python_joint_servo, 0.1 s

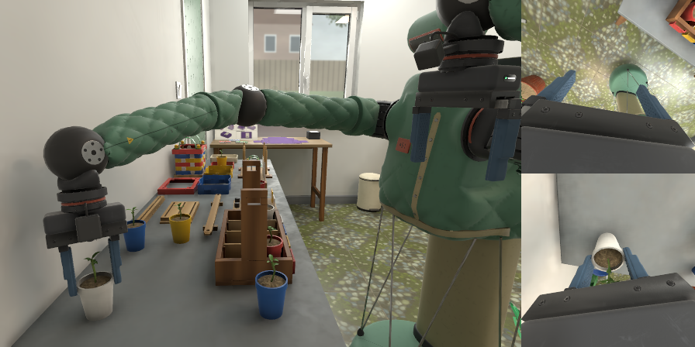R joints 97 -4 -109 45 -62 76 -60, 970 205 60, -5 17 -98, -96 -26 0, 53. L joints 110 82 -82 135 -68 107 -123, 472 399 269, 0 0 -100, 0 -100 0, 110. Torso joints 531. Base. Camera 850 718 351, -29 -93 -23, -95 30 1
right.servo_j([1.699, -0.068, -1.909, 0.792, -1.082, 1.322, -1.055])
right.gripper.move(0.053)
left.servo_j([1.923, 1.424, -1.435, 2.362, -1.188, 1.867, -2.143])
left.gripper.move(0.110)
torso.move(0.531)
base.move(0.000, 0.000, 0.000)

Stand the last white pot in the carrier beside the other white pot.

right.servo_j([1.719, -0.064, -1.892, 0.794, -1.077, 1.355, -1.099])
right.gripper.move(0.050)
